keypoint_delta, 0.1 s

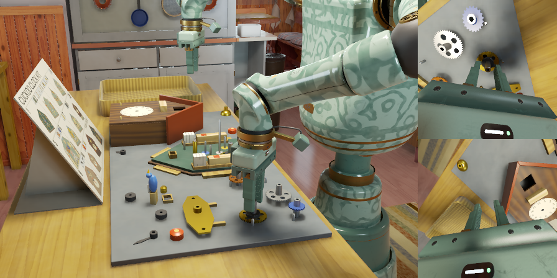R -53 298 1377, 0 100 0, -31 0 -95, 29. L 86 430 762, 0 100 -1, -47 0 -88, 31. Base. Camera 475, 0 36 93, 100 1 0

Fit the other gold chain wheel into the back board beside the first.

R500500500 L500500500514500527485500472 B500500500
